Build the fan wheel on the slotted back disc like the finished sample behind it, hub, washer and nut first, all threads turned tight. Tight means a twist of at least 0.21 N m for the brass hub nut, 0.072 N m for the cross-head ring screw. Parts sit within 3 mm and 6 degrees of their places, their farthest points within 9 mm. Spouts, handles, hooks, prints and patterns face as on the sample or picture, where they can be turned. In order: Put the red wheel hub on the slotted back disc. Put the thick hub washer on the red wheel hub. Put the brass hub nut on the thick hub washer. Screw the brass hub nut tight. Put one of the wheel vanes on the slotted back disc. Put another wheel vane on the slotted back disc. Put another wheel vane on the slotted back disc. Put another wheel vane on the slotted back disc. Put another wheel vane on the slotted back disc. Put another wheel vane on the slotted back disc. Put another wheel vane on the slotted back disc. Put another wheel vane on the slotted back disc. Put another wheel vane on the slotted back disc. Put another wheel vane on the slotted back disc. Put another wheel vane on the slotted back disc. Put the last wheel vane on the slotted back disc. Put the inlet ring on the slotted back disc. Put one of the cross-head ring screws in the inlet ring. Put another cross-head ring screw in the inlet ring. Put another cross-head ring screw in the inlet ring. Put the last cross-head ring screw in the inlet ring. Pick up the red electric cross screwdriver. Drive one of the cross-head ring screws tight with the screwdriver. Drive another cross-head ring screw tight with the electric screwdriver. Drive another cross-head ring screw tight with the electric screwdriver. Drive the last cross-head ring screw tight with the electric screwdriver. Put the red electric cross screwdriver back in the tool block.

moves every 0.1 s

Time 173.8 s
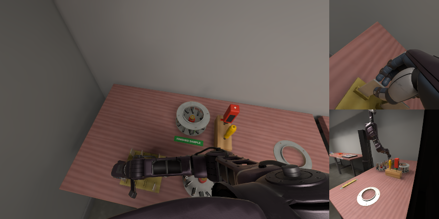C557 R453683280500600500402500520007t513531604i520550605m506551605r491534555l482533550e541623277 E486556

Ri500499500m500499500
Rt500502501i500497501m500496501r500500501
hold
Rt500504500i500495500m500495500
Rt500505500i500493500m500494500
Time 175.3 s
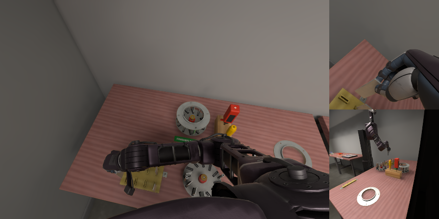C557 R457647280499600500402499518000t513534604i520545605m505545605r492534551l482533546e545618286 E486556

R549479494497488502500
R558492493496485503500
R562498493495484503500r500501498l500501498
R562501492495483504500
R560501492495483503500
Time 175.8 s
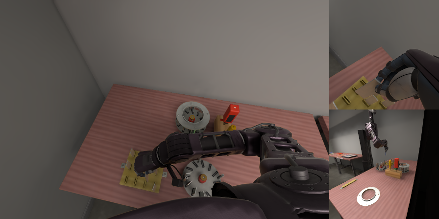C557 R485643276494600493400494493000t513534604i520545605m505545605r492535548l482535543e573605288 E486556

R559501492495483503500
R559501492495484503500m500493496r500501499
R561502492495484504500
R561502493496484504500
R560501494496485504500
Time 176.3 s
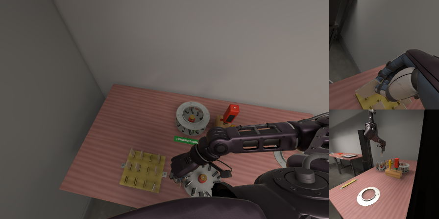C557 R514644271491598484407486466000t513534604i520545605m506545605r492536547l482535543e597582283 E486556

R560501494496485503500
R560501494496484503500
R559502493496484503500
R554508494496485503500
R547517495496488503500
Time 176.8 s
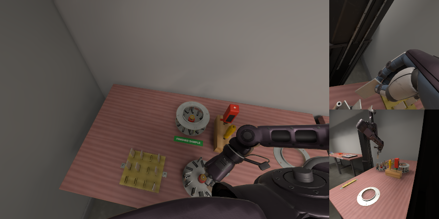C557 R541645268491597476419478446000t513534604i520545605m506545605r492536547l482535543e607566272 E486556

R533528497497492502500
R518536498
R507541499500499499500
R501542500
R499542500
